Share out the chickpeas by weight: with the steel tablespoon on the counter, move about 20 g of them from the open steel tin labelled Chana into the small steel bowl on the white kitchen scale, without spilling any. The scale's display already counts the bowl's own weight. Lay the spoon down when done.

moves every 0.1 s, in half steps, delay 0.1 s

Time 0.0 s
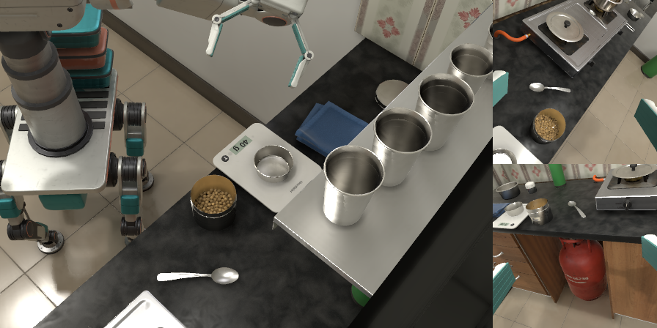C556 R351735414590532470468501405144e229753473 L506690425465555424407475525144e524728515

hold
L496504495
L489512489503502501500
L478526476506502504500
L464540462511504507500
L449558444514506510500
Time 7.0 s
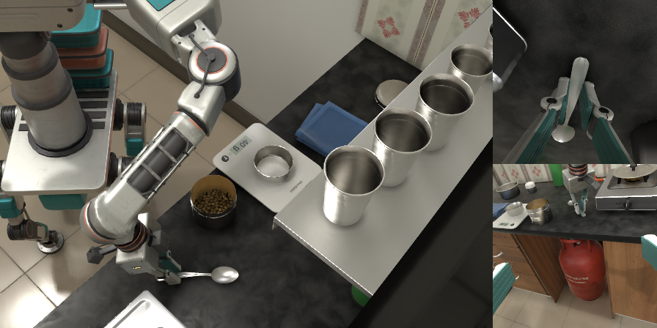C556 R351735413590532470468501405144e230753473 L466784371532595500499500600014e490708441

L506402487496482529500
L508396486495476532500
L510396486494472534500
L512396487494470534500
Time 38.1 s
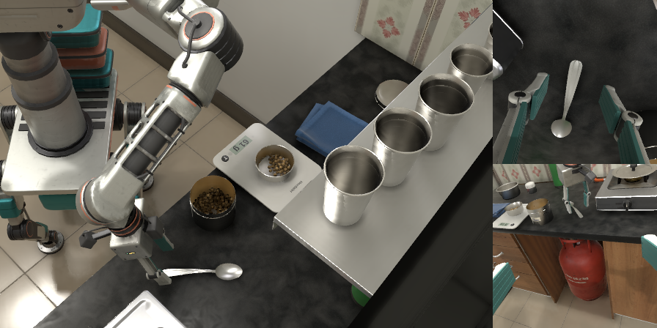C556 R351735413590532470469501405144e229754473 L462777375528596499500501600069e489686441

L491398555500500500522
L488408569
L487422573
L488442564
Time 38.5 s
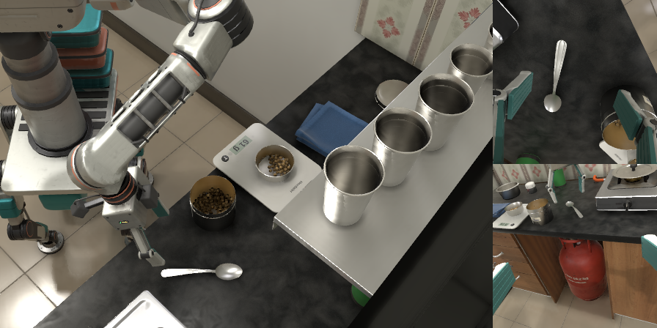C556 R351735414590532471469501405144e229754473 L461761383528596498501502600100e493677447

L493460550
L496478529
hold
hold
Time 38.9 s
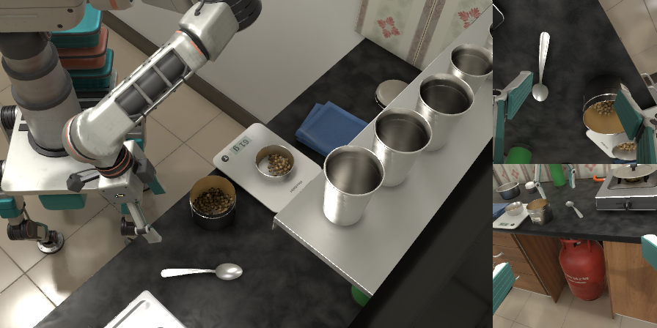C556 R351735414590532470469501405144e229754473 L460755391528596498501502600100e497672452

hold
hold
hold
L500500500
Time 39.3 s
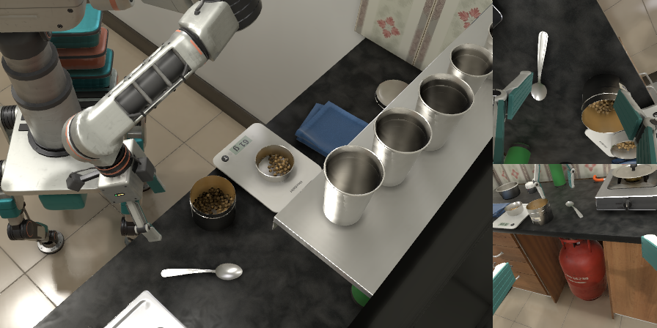C556 R351735414590532470469501405144e230754473 L460754391528596499500501600100e497672452

hold
hold
hold
hold
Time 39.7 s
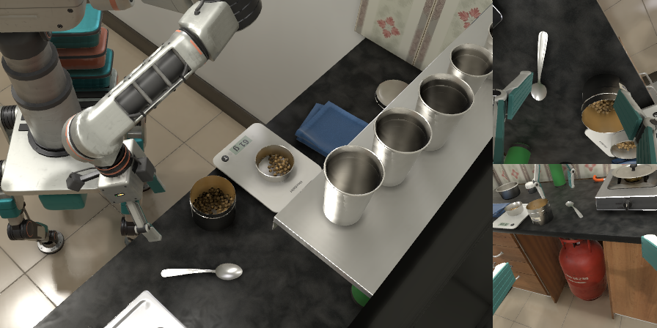C556 R351735414590532470468501405144e230754473 L460754391528596499500501600100e497672452

done
